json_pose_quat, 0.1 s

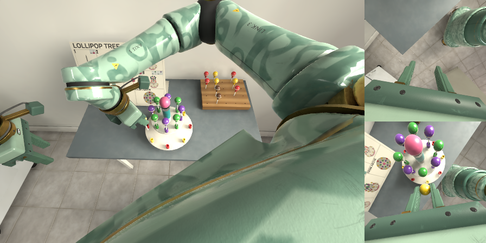R 380 -61 236, 5 -30 -95, -98 -18 0, 24. L 432 220 233, 0 0 -100, -100 -2 0, 48. Base. Head -33 60. Camera 103 -36 638, 42 -28 -86, -55 -83 0
{"right": {"position": [0.380, -0.061, 0.236], "rotation": [0.099, 0.757, -0.634, 0.119], "gripper": 0.024}, "left": {"position": [0.432, 0.220, 0.233], "rotation": [0.001, 0.715, -0.700, 0.001], "gripper": 0.048}, "base": [0.000, 0.000, 0.000], "head": [-0.583, 1.040]}

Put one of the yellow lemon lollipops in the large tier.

{"right": {"position": [0.380, -0.060, 0.180], "rotation": [0.093, 0.759, -0.634, 0.118], "gripper": 0.000}, "left": {"position": [0.432, 0.219, 0.233]}, "head": [-0.580, 1.041]}
